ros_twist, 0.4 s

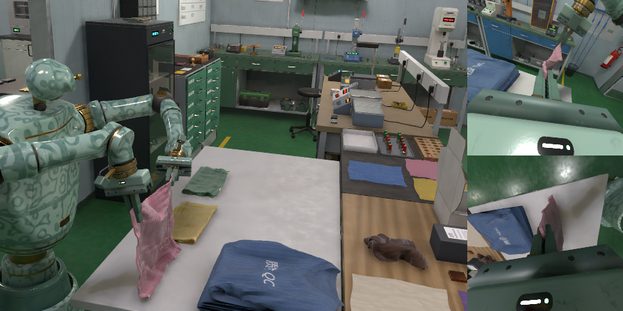R 535 -260 1042, 23 0 -97, -97 -1 -23, 3. L 539 -21 1047, 20 -97 -13, -98 -20 1, 3. Base. Camera 974 -1239 1599, -18 92 -34, 98 21 5

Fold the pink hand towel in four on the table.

right_twist: {linear: {x: -0.096, y: -0.002, z: -0.057}, angular: {x: 0.00, y: 0.14, z: 0.00}}
right_gripper: {position: 0.000}
left_twist: {linear: {x: -0.101, y: 0.001, z: -0.059}, angular: {x: 0.00, y: 0.00, z: -0.05}}
left_gripper: {position: 0.000}
cmd_vel: {linear: {x: 0.000, y: 0.000}, angular: {z: 0.000}}
